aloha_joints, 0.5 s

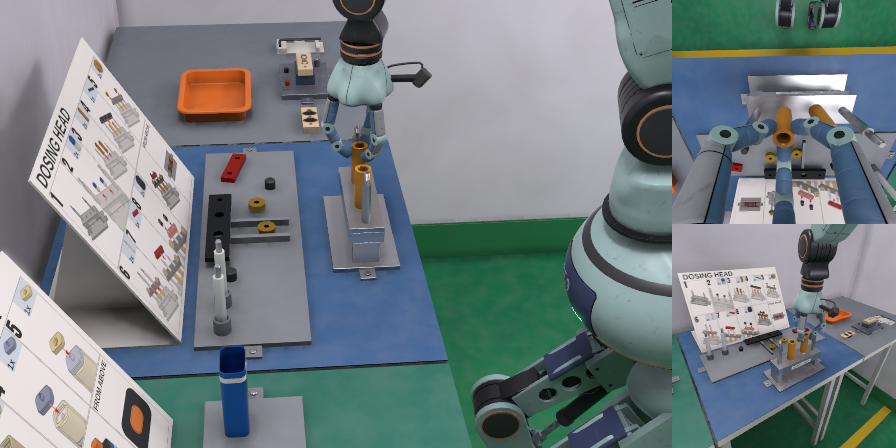R joints 13 6 116 2 48 -77, 375 -92 130, 0 -1 -100, 47 88 -1, 19, tips 0 -18 146, 15 9 146, -15 8 146. Torso joints 202. Camera 457 1102 811, -3 -82 -56, -100 3 1
[0.231, 0.109, 2.023, 0.041, 0.834, -1.336, 0.13, 0.000, -0.018, 0.146, 0.015, 0.009, 0.146, -0.015, 0.008, 0.146, 0.202]

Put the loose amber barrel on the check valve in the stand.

[0.231, 0.126, 2.035, 0.042, 0.804, -1.337, 0.04, 0.000, -0.017, 0.146, 0.014, 0.009, 0.146, -0.014, 0.008, 0.146, 0.202]
